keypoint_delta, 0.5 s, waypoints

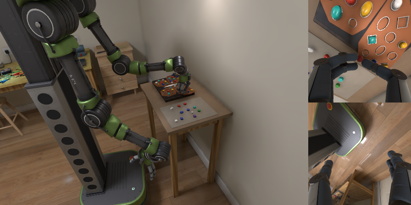R -149 874 607, -30 95 5, 80 28 -53, 126, tips 0 -75 146, 12 74 147, -12 74 147. L 140 678 1050, -4 100 -4, 64 6 77, 7, tips 0 13 129, 12 -12 130, -12 -10 130. Base. Camera 1505, -5 58 81, 100 9 0

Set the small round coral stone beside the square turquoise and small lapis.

R500500500 L505502515495501495504501500t500499500i500502500m500500500 B500500500
